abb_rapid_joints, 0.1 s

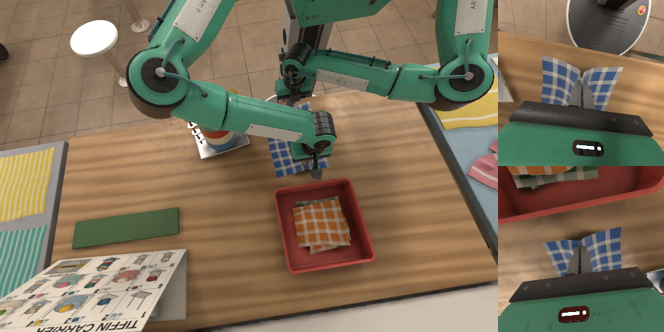R joints 87 35 -121 115 -107 62 85, 462 -146 56, 0 0 -100, 0 -100 0, 2. L joints 68 -10 -111 110 64 -83 -54, 232 -146 56, -1 0 -100, 0 100 0, 2. Torso joints 710. Base. Camera 717 -327 763, -36 -1 -93, 15 99 -6
T_ROB_R: MoveAbsJ [87.3,34.9,-120.6,114.6,-107.4,62.4,84.9], vmax, fine, tool0;
T_ROB_R: g_MoveTo 2.0;
T_ROB_L: MoveAbsJ [68.5,-10.2,-110.7,110.4,64.3,-82.7,-53.9], vmax, fine, tool0;
T_ROB_L: g_MoveTo 1.9;
Set_torso [709.8];
Set_base [0.0,0.0,0.0];

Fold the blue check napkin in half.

T_ROB_R: MoveAbsJ [90.0,35.4,-120.3,116.3,-104.9,63.5,84.8], vmax, fine, tool0;
T_ROB_R: g_MoveTo 0.0;
T_ROB_L: MoveAbsJ [70.1,-10.3,-108.4,112.1,66.5,-84.4,-53.3], vmax, fine, tool0;
T_ROB_L: g_MoveTo 0.3;
